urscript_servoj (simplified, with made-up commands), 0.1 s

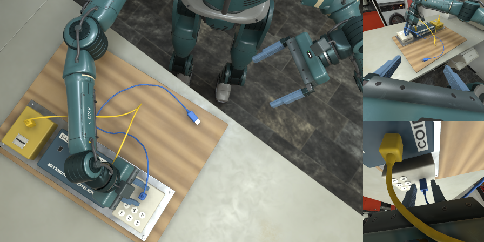R joints 91 18 -83 37 -67 74 125, 679 -116 1126, 19 54 -82, -94 33 0, 36. L joints 48 44 -6 141 -92 89 6, 357 125 1275, 47 -72 -51, -87 -46 -17, 110. Torso joints 493. Base. Camera 628 -25 2016, -18 -3 -98, -21 98 1
right: servoj([1.5834, 0.3163, -1.4555, 0.6516, -1.1738, 1.2842, 2.1895])
right: rq_move(172)
left: servoj([0.8457, 0.7630, -0.1015, 2.4596, -1.6002, 1.5549, 0.1005])
left: rq_move(0)
set_torso([0.493])
set_base([0.000, 0.000, 0.0000])

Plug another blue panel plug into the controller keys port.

right: servoj([1.6236, 0.3544, -1.4365, 0.7023, -1.1742, 1.3097, 2.1021])
right: rq_move(163)
left: servoj([0.8464, 0.7629, -0.1022, 2.4605, -1.6007, 1.5550, 0.1017])
